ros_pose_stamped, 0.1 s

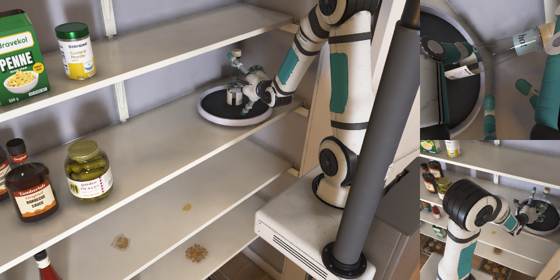R 605 -215 481, 90 -36 -24, -32 -93 17, 81, tips 0 -49 146, 110 -36 132, 29 39 146, -29 39 146, -112 -36 129. Camera -237 720 1081, 61 -55 -57, -67 -74 0
pose: {position: {x: 0.6048, y: -0.2153, z: 0.4808}, orientation: {x: 0.784, y: -0.079, z: 0.593, w: 0.167}}
gripper: {position: 0.0813}
thumb: {thumb_x: 0.0000, thumb_y: -0.0488, thumb_z: 0.1463}
index: {index_x: 0.1097, index_y: -0.0356, index_z: 0.1321}
middle: {middle_x: 0.0287, middle_y: 0.0391, middle_z: 0.1462}
ring: {ring_x: -0.0289, ring_y: 0.0391, ring_z: 0.1464}
little: {little_x: -0.1124, little_y: -0.0363, little_z: 0.1294}

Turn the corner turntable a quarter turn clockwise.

pose: {position: {x: 0.5910, y: -0.2097, z: 0.4838}, orientation: {x: 0.765, y: -0.073, z: 0.614, w: 0.178}}
gripper: {position: 0.0818}
thumb: {thumb_x: 0.0000, thumb_y: -0.0497, thumb_z: 0.1463}
index: {index_x: 0.1136, index_y: -0.0365, index_z: 0.1282}
middle: {middle_x: 0.0287, middle_y: 0.0392, middle_z: 0.1461}
ring: {ring_x: -0.0288, ring_y: 0.0389, ring_z: 0.1464}
little: {little_x: -0.1123, little_y: -0.0363, little_z: 0.1294}
